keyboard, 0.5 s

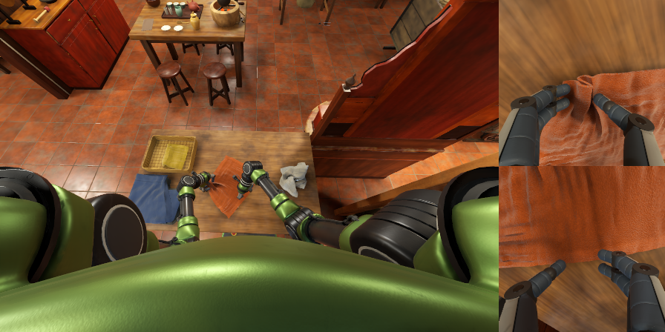R -23 959 263, 1 100 1, 60 -2 80, 47, tips 0 -33 145, 12 32 146, -12 32 146. L -244 985 318, 8 99 9, 61 -12 78, 34, tips 0 26 145, 12 -25 146, -12 -25 146. Base. Head 0 66. Camera 1810, 0 91 41, 100 0 0

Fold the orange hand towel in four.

R> f16 w2 q2 L> a3 r5 s2 i11 q2 l8
